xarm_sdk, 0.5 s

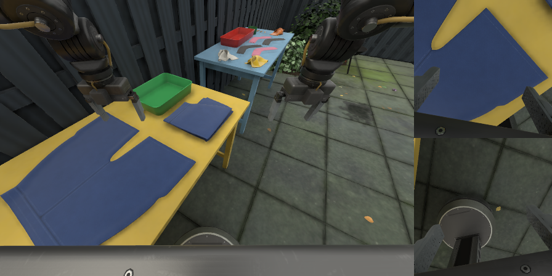R 471 -270 1021, 0 0 -100, 0 -100 0, 110. L 471 269 1022, 0 0 -100, 0 -100 0, 110. Base. Camera 128 0 1319, 65 0 -76, 0 -100 0
right.set_servo_cartesian([470.7, -270.1, 1021.3, -179.9, 0.2, 0.2])
right.set_gripper_position(850)
left.set_servo_cartesian([471.0, 269.4, 1022.0, 180.0, 0.0, 0.0])
left.set_gripper_position(850)
base.move(0.0, 0.0, 0.0)

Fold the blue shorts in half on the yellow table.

right.set_servo_cartesian([470.2, -270.1, 1021.7, -179.9, 0.1, 0.2])
left.set_servo_cartesian([470.3, 269.4, 1022.5, 180.0, -0.1, 0.0])
base.move(89.5, 0.0, -0.1)
